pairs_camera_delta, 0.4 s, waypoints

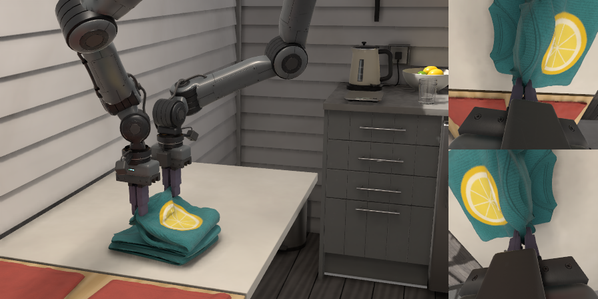R -137 108 1606, 1 96 27, -89 -11 43, 11. L -204 145 1474, 1 96 27, 90 10 -43, 8. Base. Camera 647, -1 -96 -26

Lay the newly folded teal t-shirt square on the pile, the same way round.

R: position x=-14 y=+72 z=+27 rotation rx=-0.1 ry=+2.6 rz=+0.9 grip=-5 | L: position x=-22 y=+71 z=+30 rotation rx=+0.2 ry=+2.5 rz=+1.1 grip=-3 | base forward=+0 left=+0 turn_left=+0.0
